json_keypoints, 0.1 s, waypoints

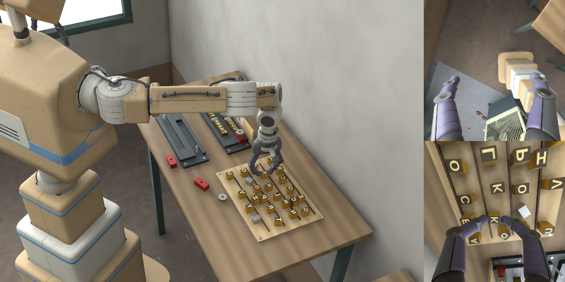R 375 -531 27, 0 0 -100, -70 72 0, 22, tips 0 -19 146, 0 20 146. L 346 298 276, 0 0 -100, 0 -100 0, 126, tips 0 75 146, 0 -74 147. Base. Camera -711 -996 1239, 63 38 -68, 52 -85 0
{"right": {"points": [374.8, -530.7, 147.4, 389.3, -546.3, 27.4, 359.9, -516.1, 27.4], "thumb": [0.0, -19.1, 146.1], "index": [0.0, 19.6, 146.3]}, "left": {"points": [346.4, 297.6, 396.0, 346.2, 224.6, 275.9, 346.1, 370.7, 276.0], "thumb": [0.0, 74.6, 146.0], "index": [0.0, -74.0, 146.6]}, "base": [0.0, 0.0, 0.000]}

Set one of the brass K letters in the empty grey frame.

{"right": {"points": [374.8, -532.1, 147.6, 388.4, -545.2, 27.6, 361.7, -518.2, 27.7], "thumb": [0.0, -17.7, 146.1], "index": [0.0, 18.1, 146.3]}, "left": {"points": [346.3, 298.4, 395.8, 346.2, 225.3, 275.8, 346.1, 371.4, 275.8]}}
